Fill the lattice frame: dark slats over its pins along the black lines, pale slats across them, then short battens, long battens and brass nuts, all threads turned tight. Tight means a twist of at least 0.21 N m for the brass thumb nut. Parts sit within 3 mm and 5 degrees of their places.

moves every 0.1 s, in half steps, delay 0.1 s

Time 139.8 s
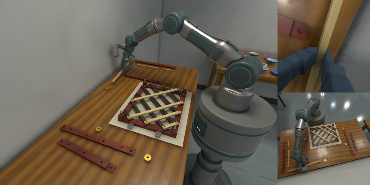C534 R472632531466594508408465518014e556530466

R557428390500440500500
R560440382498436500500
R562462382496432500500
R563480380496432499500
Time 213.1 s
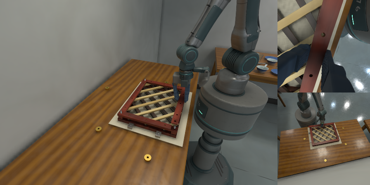C534 R566623411513599496592487464029e604478428

R499504498
hold
hold
hold
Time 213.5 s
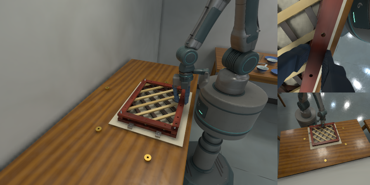C534 R565624410514599496592486464029e603479427

hold
hold
R501498502
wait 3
R501502502
R501506502
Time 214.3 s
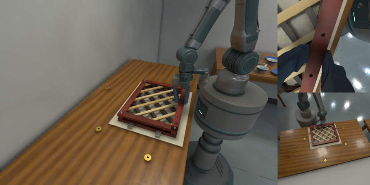C534 R565624410514599496592486464029e603479428

R499508503
R501506502499500503500
R501504502
R503506501
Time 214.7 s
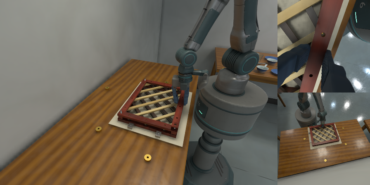C534 R565626411513599496592487464029e601479427

R503508501
R503510501
R503510501
R503510501
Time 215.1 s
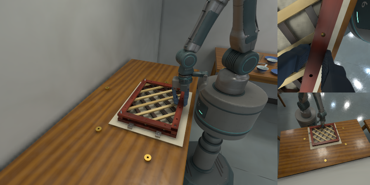C534 R565628411513599496592487464029e599480427

R502508499
R502506499
hold
R501502502
